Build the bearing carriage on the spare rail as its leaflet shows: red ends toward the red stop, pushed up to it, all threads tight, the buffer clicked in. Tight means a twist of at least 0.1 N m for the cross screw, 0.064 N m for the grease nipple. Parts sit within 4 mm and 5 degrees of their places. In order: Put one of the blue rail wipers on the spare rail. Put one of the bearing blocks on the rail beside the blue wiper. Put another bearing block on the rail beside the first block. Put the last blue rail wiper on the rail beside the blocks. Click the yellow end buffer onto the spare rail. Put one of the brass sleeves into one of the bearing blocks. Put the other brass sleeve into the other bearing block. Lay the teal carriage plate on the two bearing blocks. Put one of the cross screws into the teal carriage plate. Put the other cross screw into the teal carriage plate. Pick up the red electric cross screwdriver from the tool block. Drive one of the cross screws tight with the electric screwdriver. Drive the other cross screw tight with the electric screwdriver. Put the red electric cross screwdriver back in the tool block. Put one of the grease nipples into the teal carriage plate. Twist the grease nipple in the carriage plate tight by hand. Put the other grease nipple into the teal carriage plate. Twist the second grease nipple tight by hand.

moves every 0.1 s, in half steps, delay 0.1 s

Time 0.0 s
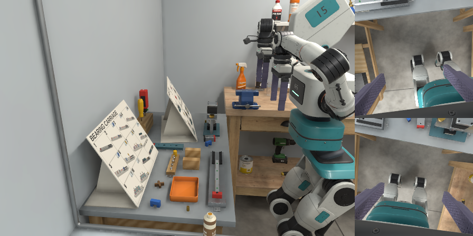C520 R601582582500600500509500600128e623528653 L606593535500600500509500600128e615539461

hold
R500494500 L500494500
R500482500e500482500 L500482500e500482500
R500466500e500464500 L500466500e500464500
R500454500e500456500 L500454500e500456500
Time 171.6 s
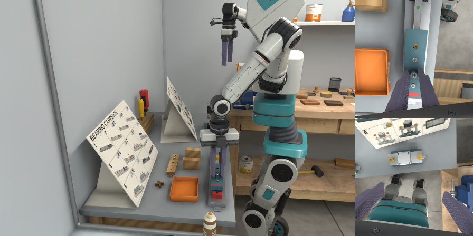C520 R566563628500600500537500593128e607510690 L537641475500600501596500528020e585516484

L499500501500438500500
hold
L500500500500498500500
hold
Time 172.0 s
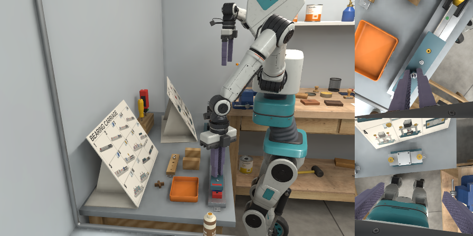C520 R566563628500600500537500593128e607510690 L536641475500600501585500553012e582514486

hold
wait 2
L501500499500546500500
L501500499500592500500
L501500499500608500500
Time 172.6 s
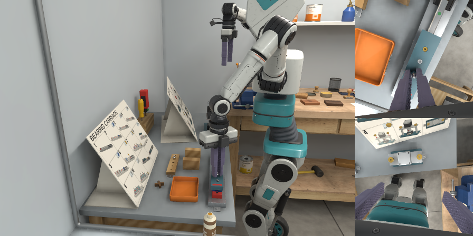C520 R566563628500600500537500593128e607510690 L536641475500600501598500521012e585516483

L500500500500608500500
L500500500501608501500
L500500500501610501500
L500500500500610503500e530532474
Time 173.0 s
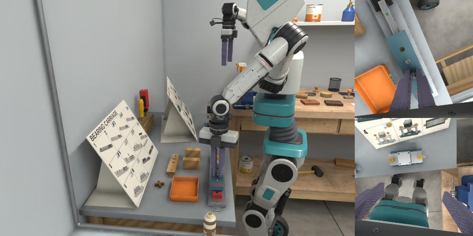C520 R566563628500600500537500593128e607510690 L537641475500600501581500442012e591522478

L499500499501608501500
L497500500501608501500
L499500501500610503500
L499500501500610503500
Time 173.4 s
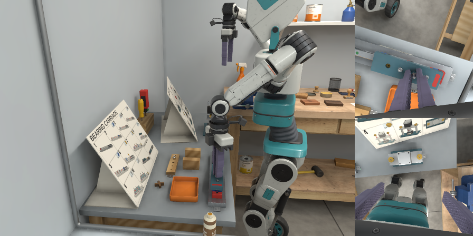C520 R566563628500600500537500593128e607510690 L537641475500600500511500401012e597528473

L499500501501608501500
L499500501500608500500
L497500503500610500500
L499500504501610501500
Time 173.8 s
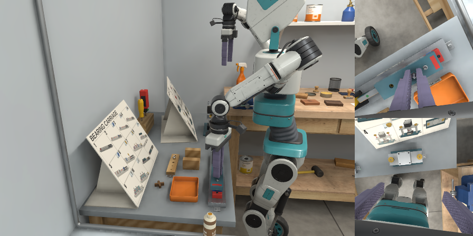C520 R566563628500600500537500593128e607510690 L537641474500600500434500425012e599532471

L499500504501608501500
L499500504501608501500e513522490
L500500503500610500500
L500500503500610500500
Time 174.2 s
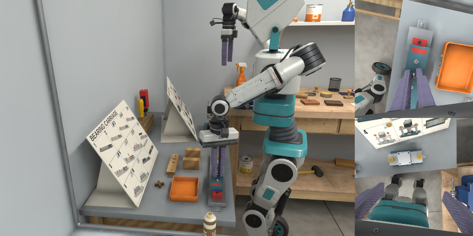C520 R566563628500600500537500593128e607510690 L536641475500600500400500499012e602536469

L500500503501602499510
L500500503501562499508
L501500501500522500500
hold
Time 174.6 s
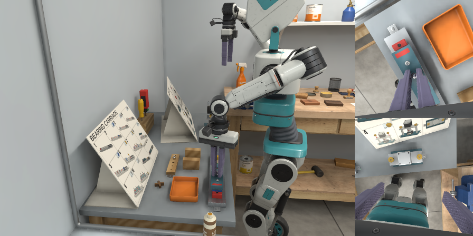C520 R566563628500600500537500593128e607510690 L536641475500600500412500547012e602538468

hold
hold
L499500499500490500500
L499500499500452500500
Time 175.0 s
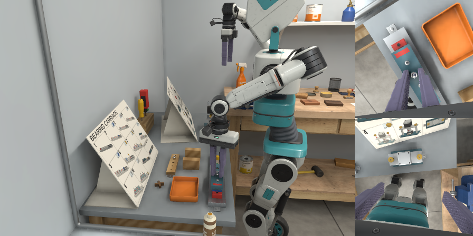C520 R566563628500600500537500593128e607510690 L537641475500600500410500544020e602538468

L500500500500412500500e497494503
L500500500500394500500
L500500500500392500500
L501500499500392500500
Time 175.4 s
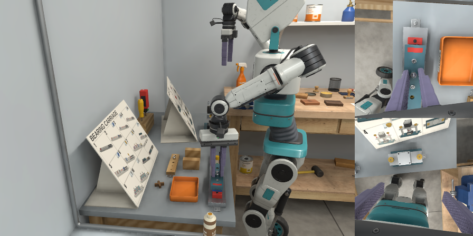C520 R566563628500600500537500593128e607510690 L537641475500600500404500472020e601535469

L500500500501390501500
L500500500500390500500
L500500500500390500500
L500500500500392500500e491484508
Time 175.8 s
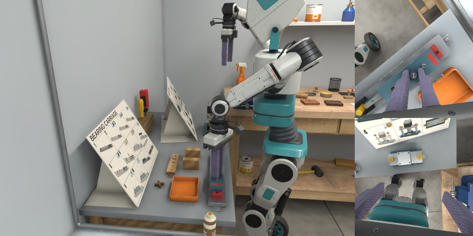C520 R566563628500600500537500593128e607510690 L537641475500600500457500410020e598531472

L500500500500392500500
L500500500500390500500
L499500501500390500500
L499498501500392500500
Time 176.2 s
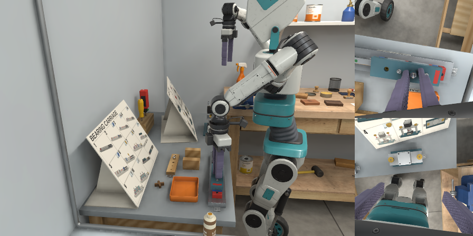C520 R566563628500600500537500593128e607510690 L536641475500600500538500408020e595526474

L500500500500392500500
L500500500500390500500e481478518
L500500500500390500500
L500500500500392500500
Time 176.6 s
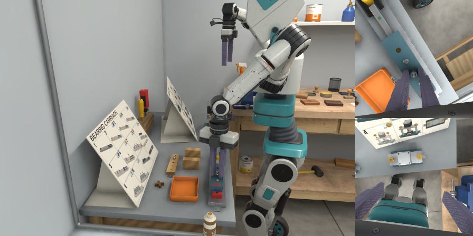C520 R566563628500600500537500593128e607510690 L536641475500600500594500467020e590521479

L500500500500392500500
L500500500500392500500
L500500500500398500480
L500500500500438500500
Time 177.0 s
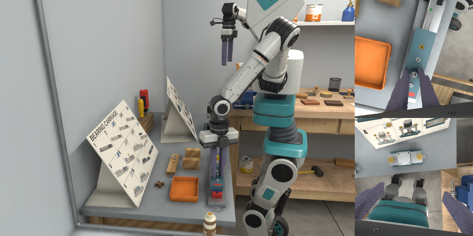C520 R566563628500600500537500593128e607510689 L537641475500600500589500546020e583515485

L500500500500480500500
hold
hold
hold
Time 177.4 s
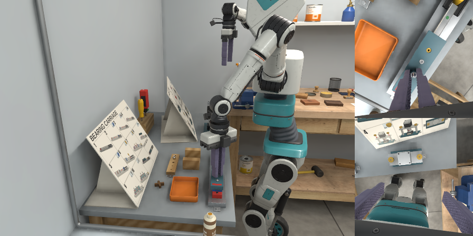C520 R566563628500600500537500593128e607510690 L537641475500600500585500553012e582515486

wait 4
L499500499
hold
hold
L499500499500548500500e522514479
L499500499500596500500
L499500499501610501500
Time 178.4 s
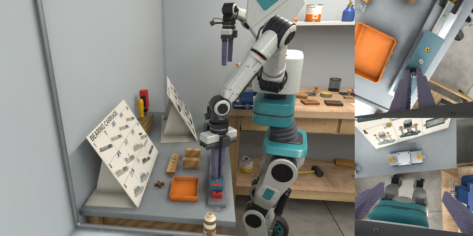C520 R566563628500600500537500593128e607510690 L536641475500600500595500530012e586517482

L500500500501610501500
L500500500499612501500
L500500500500612500500
L500500500500612500500
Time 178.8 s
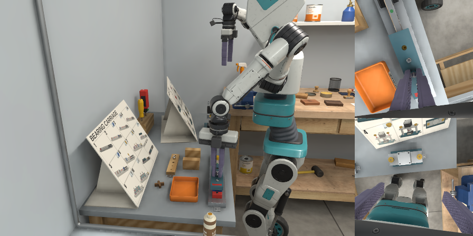C520 R566563628500600500537500593128e607510690 L536641475500600500585500448012e592523477

L500500500501612501500
L500500500501612501500
L500500500500612500500
L500500500500612500500
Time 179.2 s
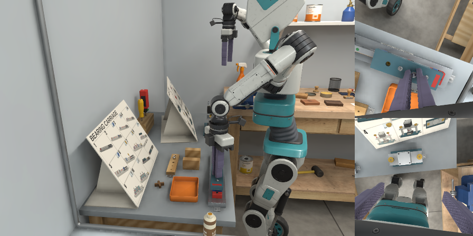C520 R566563628500600500537500593128e607510690 L536641475500600500516500401012e596528473

L500500500501612501500e519526485
L500500500501612501500
L500500500500612500500
L500500500500612500500
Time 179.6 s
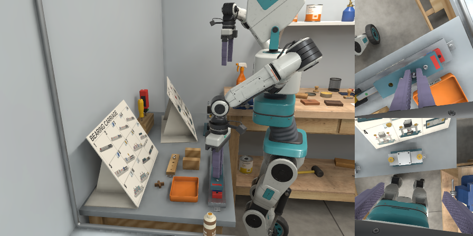C520 R566563628500600500537500593128e607510690 L536641475500600500436500423012e600533470

L499500499501612501500
L499500499501614501500
L499500499499614501500e511520492
L499500499499612501500
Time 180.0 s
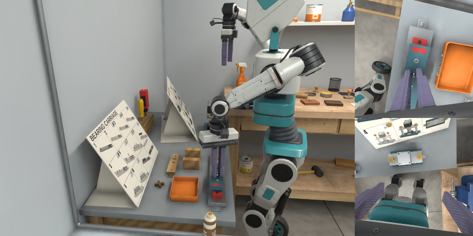C520 R566563628500600500537500593128e607510690 L536641475500600501400500500012e602537468

L499500501500604500500
L497500500500564500500
L499500501501522501500
hold
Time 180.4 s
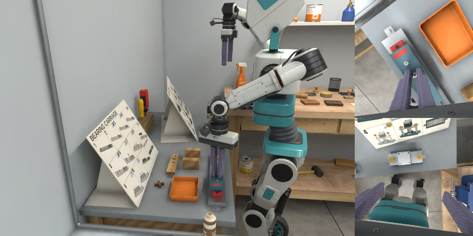C520 R566563628500600500537500593128e607510690 L536641475500600500417500556012e603539468

hold
L499500501500546500500
L499500501500582500500
L497500500500560503500
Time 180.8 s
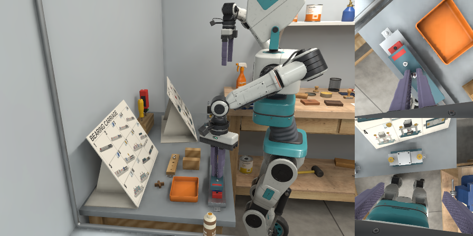C520 R566563628500600500537500593128e607510690 L536641475501600500431500573013e603540467

hold
L499500501500504500500
hold
hold
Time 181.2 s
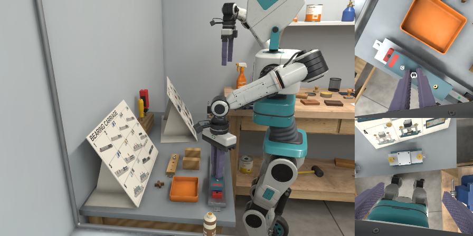C520 R566563628500600500537500593128e607510690 L536641475500600500445500583013e603540467

L500500500500500500510
L500500500500500500509
hold
hold
hold
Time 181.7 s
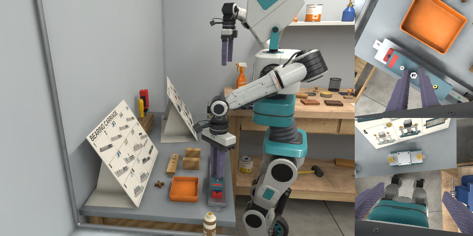C520 R566563628500600500537500593128e607510690 L536641475500600500445500583022e603540467

hold
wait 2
L500480500
L497460506500498500500
L481454529500480500500e497500500
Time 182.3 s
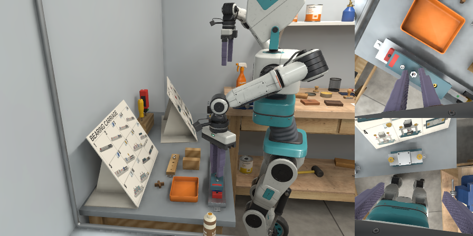C520 R566563628500600500537500593128e607510690 L536637475500600500444500583022e604539468

L461462554500460500500
L446482571500450500500
L441502580500444500500
L438512582500440500500
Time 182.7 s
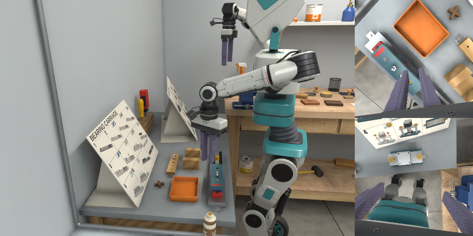C520 R566563628500600500537500593128e607510690 L525632490500600500419500558022e593542467

L439516581501440501500
L439516581501440501500
L439516581501440501500
L439516581501440501500
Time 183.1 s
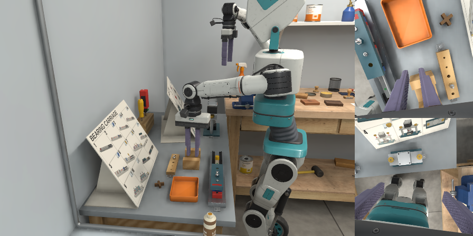C520 R566563628500600500537500593128e607510690 L512635508500600500401500516022e574557467

L439516581500440500500
L439516581499442501500
L443518577499446501500e424586557
L458520557500460503500
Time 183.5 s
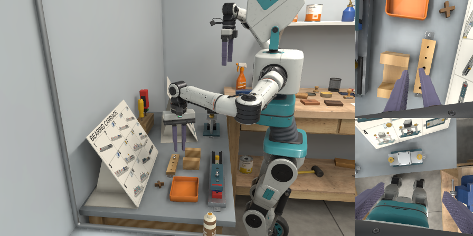C520 R566563628500600500537500593128e607510690 L499639525501600500404501472022e556581477

L474522533500476503500
L490516515501488501500
hold
L500502500
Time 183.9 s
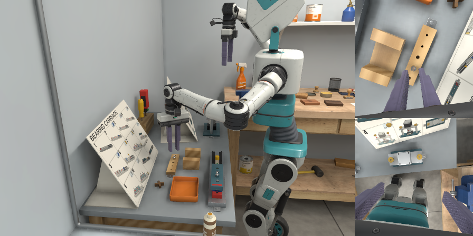C520 R566563628500600500537500593128e607510690 L496642530500600500408500461022e552585481

hold
L500502500
L500510500500504500500
L501522499499508499500
L500530500499508499500
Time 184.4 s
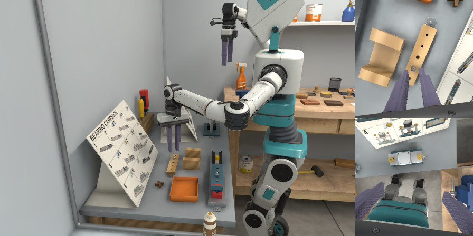C520 R566563628500600500537500593128e607510690 L496644530500600500407500463022e552585481

L500534500500506500500
L500532500
L500524500
L501512501
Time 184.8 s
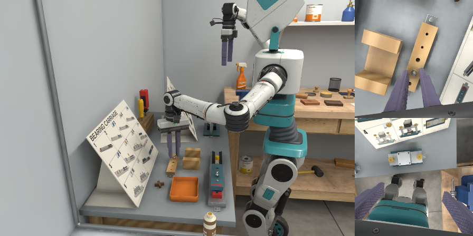C520 R566563628500600500537500593128e607510690 L496651530500600500406500466022e553587481

hold
L500500500
L500500500500500500478
hold
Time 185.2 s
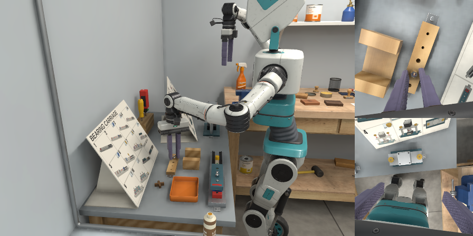C520 R566563628500600500537500593128e607510690 L496652530500600500406500466022e553587481

L500500500
hold
hold
hold
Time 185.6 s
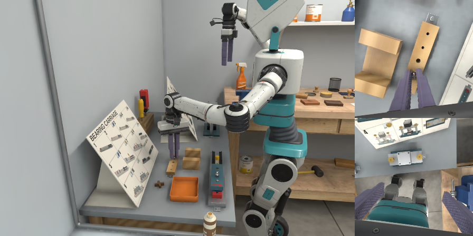C520 R566563628500600500537500593128e607510690 L496652530500600500406500466012e553587481

L500478500
L501456499500496500500
L512446489500472500500
L523448478500444500500
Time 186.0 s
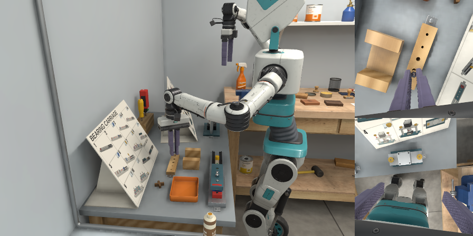C520 R566563628500600500537500593128e607510690 L497644529500600500409500458012e553584480

L529460472500430500500
L533474471500428500500
L532484472501426499500
L532490472501424499500
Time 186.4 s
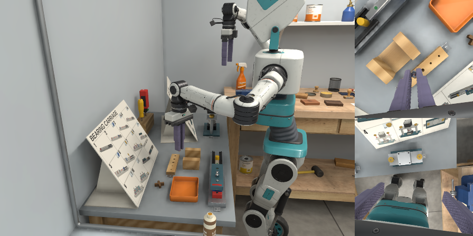C520 R566563628500600500537500593128e607510690 L503638524499600500439499421012e558578475

L530492471500424500500
L532494469500426500500
L533498471501426499500
L532498472500424500500
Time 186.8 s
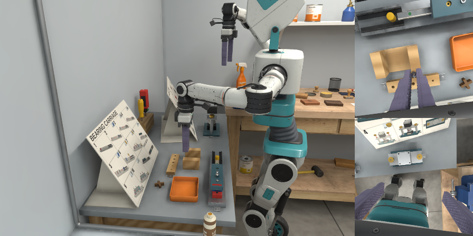C520 R566563628500600500537500593128e607510690 L511636516500600500499500400012e569564469

L530498471500424500500
L532498469500426500500
L533498471501426499500
L532498469501424499500e537462498
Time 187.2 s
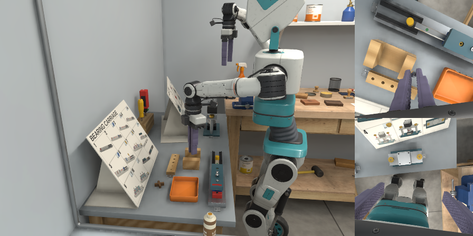C520 R566563628500600500537500593128e607510690 L518636510500600500554500416012e577552467

L530498471499424499500
L532498472499426499500
L533498471500426500500
L532498469500426500500
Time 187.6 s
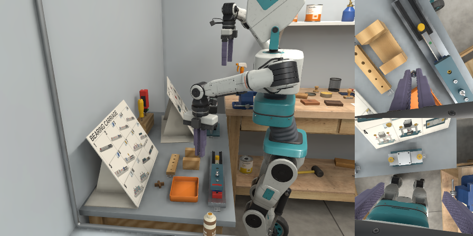C520 R566563628500600500537500593128e607510690 L524636503500600500592500460012e586543467

L530498471500426500500
L532498472500426500500
L533498471500426500500
L532498469500424500500
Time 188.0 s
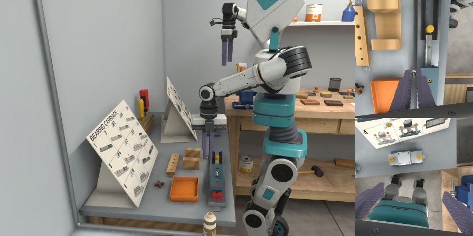C520 R566563628500600500537500593128e607510690 L532635497500600500599500516012e594535470

L530498471499426499500e531476509
L530500474500430497500
L523508478501446499500
L514516486500464500500
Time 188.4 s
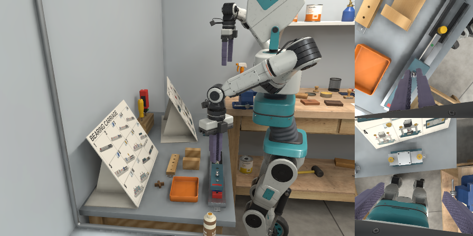C520 R566563628500600500537500593128e607510690 L538636491500600500578500562012e600530472

L507512493500482500500
hold
hold
hold
L500504500499494501500
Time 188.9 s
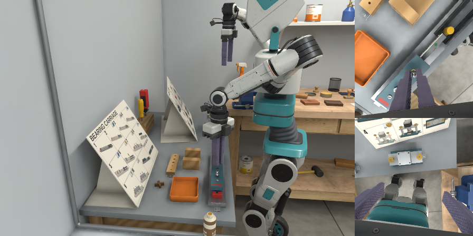C520 R566563628500600500537500593128e607510690 L539637490500600500573500568012e600530472

L500508500499488501500
L499512499500484500500
L499514499500482500500
L500512500500482500500
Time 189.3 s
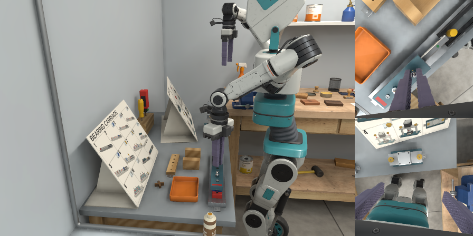C520 R566563628500600500537500593128e607510690 L538639490500600500566500575012e598530472

L499508501500486500500
L499506501
hold
hold
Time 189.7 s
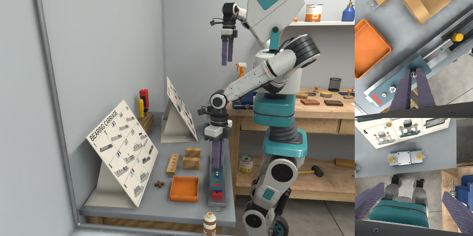C520 R567563628500600500537500593128e607510690 L538640490500600499560501580012e597530472

L499506501500546500500
L499506501500590500500e507518490
L500506503500606500500
L501508501500608500500
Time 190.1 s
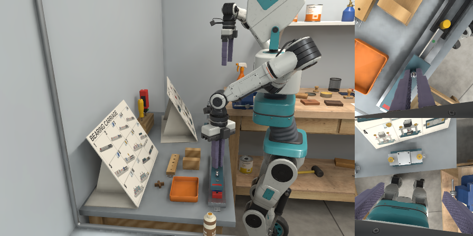C520 R567563628500600500537500593128e607510690 L538640490500600499592501539012e599532471

L501508501501610499500
L501508501500610497500
L501508501499608499500e506518492
L501508501500608500500e506520492
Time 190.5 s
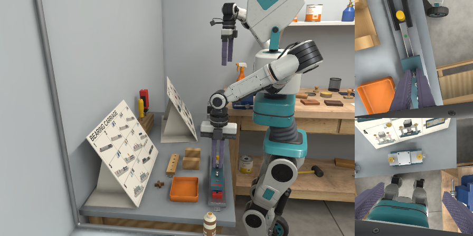C520 R566563628500600500537500593128e607510690 L538640490499600499591500459012e600535470

L501508501501610499500e504516493
L501508501500610497500e502512493
L503508500500608497500e503510494
L503508500500608497500e500514494
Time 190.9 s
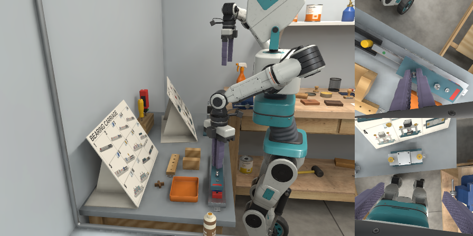C520 R566563628500600500537500593128e607510690 L538640490499600499533500405012e601537468

L503508500500610497500
L503508500500610497500
L503508500500608497500
L501508499500608497500
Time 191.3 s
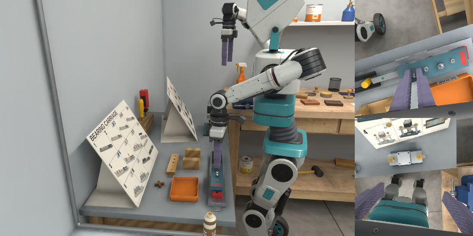C520 R567563628500600500537500593128e607510690 L538640490499600499453499412012e602539468

L501508499499608499500e503512494
L501508499499608499500e503514494
L501508499500610497500e501512496
L501508499500610497500
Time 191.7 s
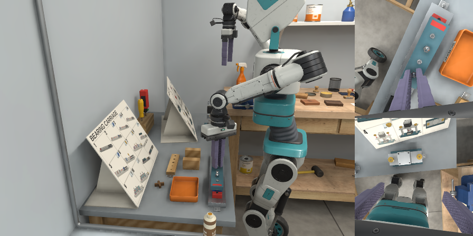C520 R567563628500600500537500593128e607510690 L538640490499600500403499474012e603541467

L501508499499608499500
L500508497499608499500
L500508497499610499500
L499508499499610499500e499512496
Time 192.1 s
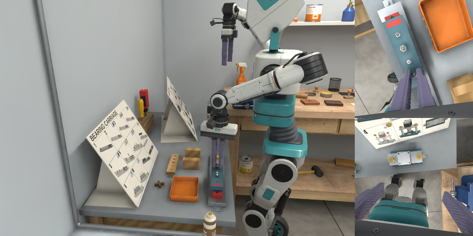C520 R567563628500600500537500593128e607510690 L538640490499600500415499553012e603542467

L499508499499608499500e500514494
L499508499499600499500e499510496
L499508499499564499500
hold
